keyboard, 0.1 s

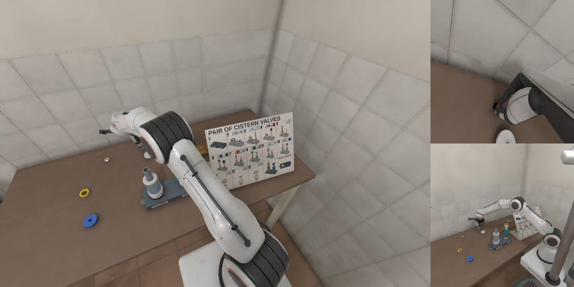R -407 714 692, 0 100 0, -4 0 100, 0, tips 21 53 177, 23 79 178, 9 63 95, -14 58 85, -30 57 77. Base. Camera 737, 0 71 70, 100 0 0

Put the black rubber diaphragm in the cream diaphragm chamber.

> d1 r15 s1 ring 0 1 -1 little -1 1 -1
